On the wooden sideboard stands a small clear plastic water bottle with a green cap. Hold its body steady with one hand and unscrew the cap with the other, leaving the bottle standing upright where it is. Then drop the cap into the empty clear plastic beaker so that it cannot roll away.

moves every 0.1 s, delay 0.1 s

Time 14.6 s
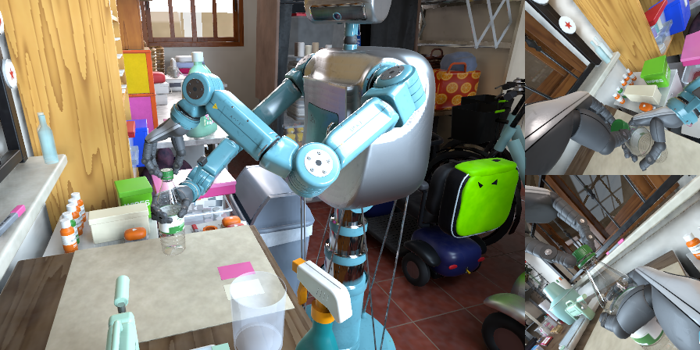C522 R443602444535508407406499465017t515528621i521565622m505554622e483578556 L440577452499600499599501485015t532466622i516430625m504441622e521566424

Lt492468484i504529489m500502499
Lt490469485
Lt493476490i504523493
L499499502t498491498i502508499m500501500
L498499500501504499500t502500500i499500500m500501500
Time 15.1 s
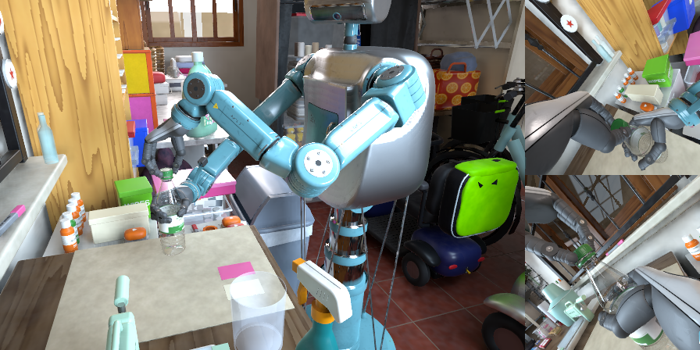C522 R442603444534507406406499466016t518528621i521565622m505554622e483579556 L440577452499600499599501486015t533465622i516430625m503441622e521567424

L498500500501515499500t502500499i499499500m500499500
L499500501500527499500t501500499i499498500m500498500
L500500501500537499500t500500499i500498500m500497500
L499500502501543500500t497507500i500494500m500492500
L499501502501542500500t490511502i502492500m501489502
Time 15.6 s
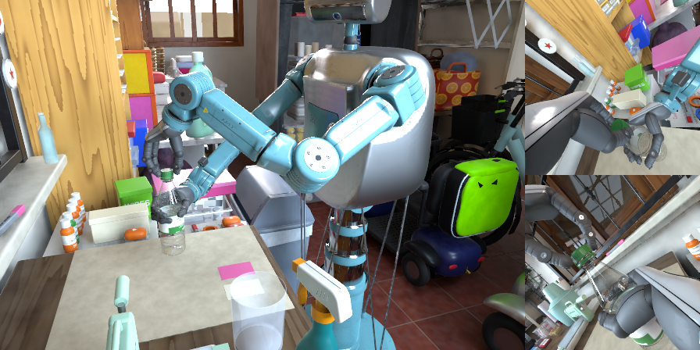C522 R443603444534508406406498466017t518528621i521565622m505554622e484579555 L440577451500600499585499447020t534468622i515426625m503439623e520563423

L500500502501537500500t487510502i504495500m501487502
L500500501500523500500t487506502i503500500m502489502
Lt491503501i504503500m501496501
Lt494501500i503504500m500501500
Li502504500m500503500
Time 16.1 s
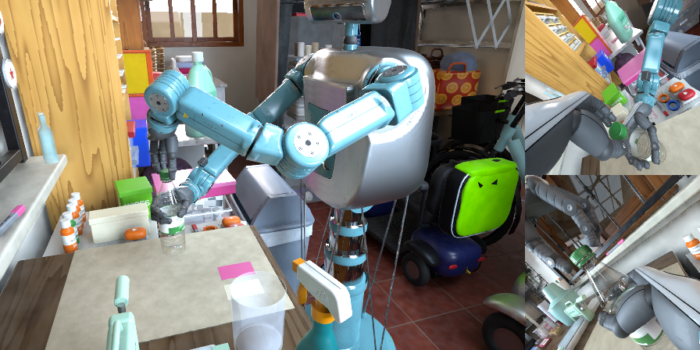C522 R443603444534508406406499466017t518528621i521565622m505554622e484579555 L440577452500600500554500416041t518479625i520422625m504424625e515557425

Lt498497500i501502500
L499501500t499496500i500506500m500504500
L499501500500499500500i500510500m500504500
L499501500500498500500t499496500i500504500m500504500
L499501499500498500500i500499500m500504500
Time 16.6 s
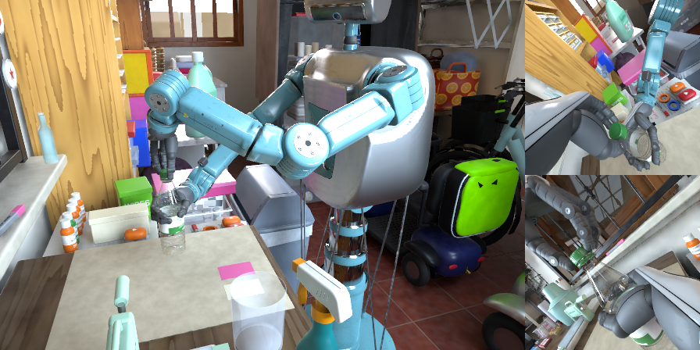C522 R443603444534508406406499466017t518528621i521565622m505554623e484579555 L440577452500600500555500417031t516475624i521430625m504430625e515557425

L499501499500498500500t500501500i500501500m500499500
L500501499500496500500t501490497i499510498m500502499
L500501499500485500500t502477492i499518495m500507497
L499501499500471499500t502481494i499515496m500506498
L499500499500460500500
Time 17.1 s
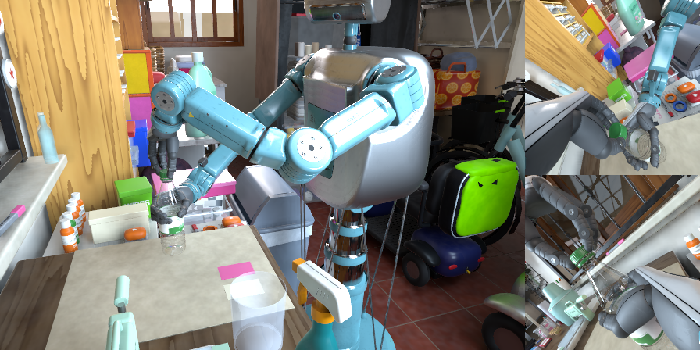C522 R443603444534508406406499466017t518528621i521565622m505554623e484579555 L440577452500600500568500427024t514471623i521431625m504432624e517559424

L499500499500453500500t503479493i499518495m500506499
L499500499501450500500t503475491i499520494m500507498
L499500499501450500500t504471489i499522493
L499500499500450500500t504469487i499523492m500507497
L499500499500450500500t504467486i499525491m501510497
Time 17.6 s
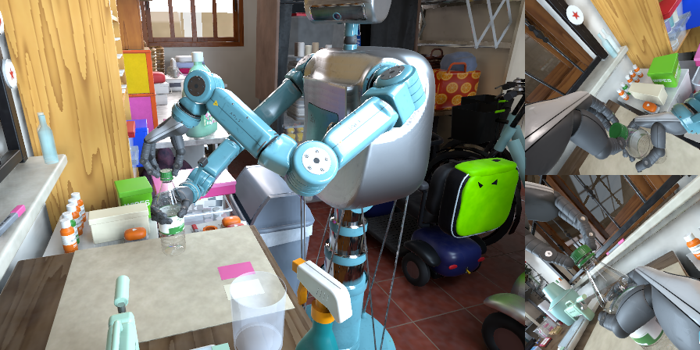C522 R443603444534508406406499465017t518528621i521565622m505554623e484579555 L440577452500600500600500505023t515471624i521432625m504434624e520566424

L498500499500449500500t504471489i499522493m501508498
L498500499499450500500t503474491i499520494m501506499e480488524
L499500499499456500500t503478493i499516495m500504498e481476513
L498500500500463500500t503486496i499511497m500502499e483457499
L499500499500465500500t502494499i499506499m500499500e484442495
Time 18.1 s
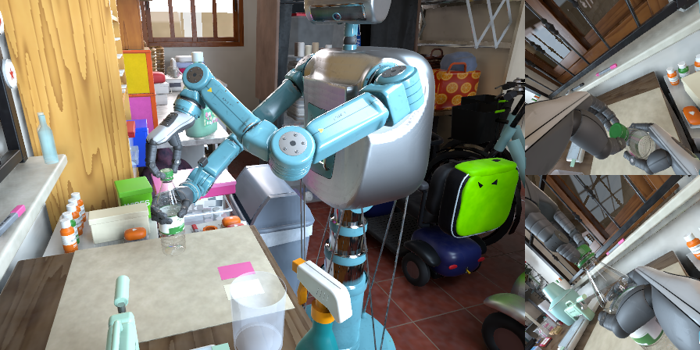C522 R443603444534508406406499465017t518528621i521565622m505554623e483579555 L440577453500600500562500579023t514472624i521433625m504434625e511561435

L499501497500462500500t502499500i499502500m500498501e484439504
L499500497500464500500t502495499i500505499m500499500e486450515
L499500498501477500500t503489497i500507498m500502499
Lt503482495i500509497m500504498
Lt503478494i499511497m500505499
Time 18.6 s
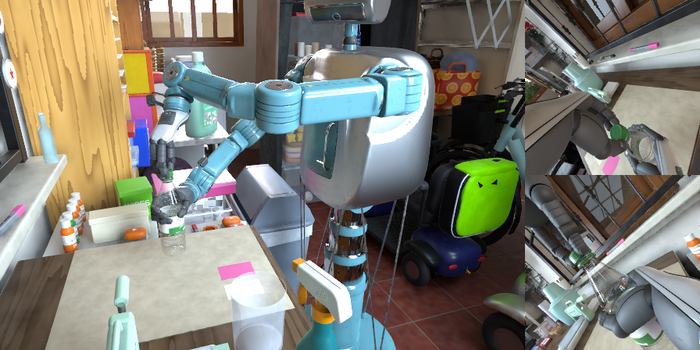C522 R443603444534508406406499465017t518528621i521565622m505554623e484579555 L440577452500600499513501599026t515474624i522434625m504434624e504537438

L499501499t504475493i499514496m500505499
Lt503482495i499511497m500504499
L499501499500501500500t501495499i500503499m500501499e501495498
L499501499500502500500t500501500i500499500m500499500e501493497
Lt500502500i500498500m500497500e501493497
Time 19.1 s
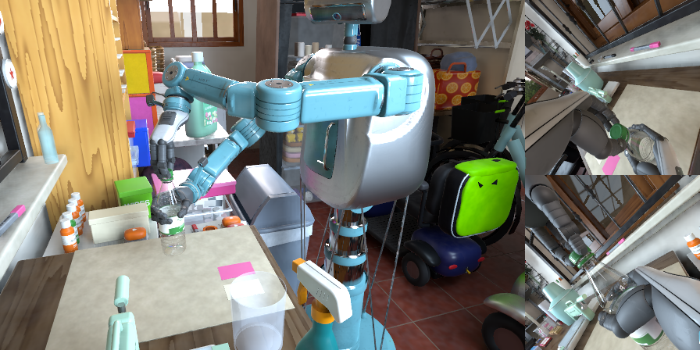C522 R443603444534508406406499465017t518528621i521565622m505554623e483579555 L440576452500600499513501599025t514475624i522434625m504435624e504536438

L499501500501506500500t500501500i500497500m500497500
L499501500501518500500t500501500i500497500m500496500e508489482
L499502500501531499500t500501499i500497500m500497500
L500502500501542499500t500501499
L500502501501549499500
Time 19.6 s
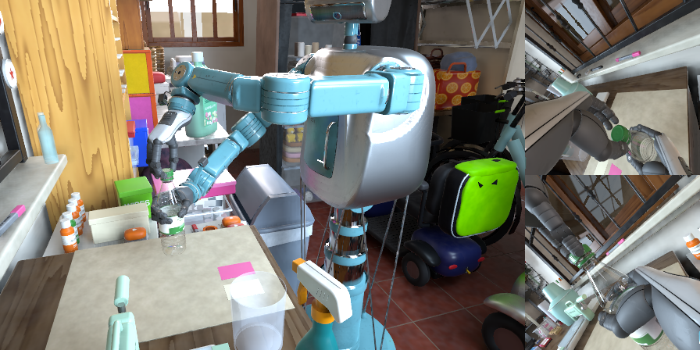C522 R443603444534508406406499466017t518528621i521565622m505554623e484579555 L440576452500600499543501590034t515479624i522430625m504430624e507531431

L500501501501551499500i500499500
L499501501501552500500i500499500m500499500
L499501501501552500500i500499500m500498501
L500501501501551500500t500500501
L499500501501550500500m500498501
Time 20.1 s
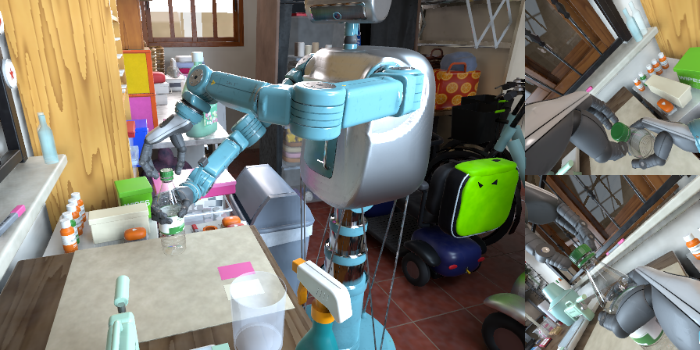C522 R443603444534508406406499466017t518528621i521565622m505554622e484579555 L440577452501600499598500521036t515479624i522428625m504429625e520533413

L499500500501550500500
L499500499501549500500
L498500499501548501500
L498501500500545501500
L499501501500541500500i499500500
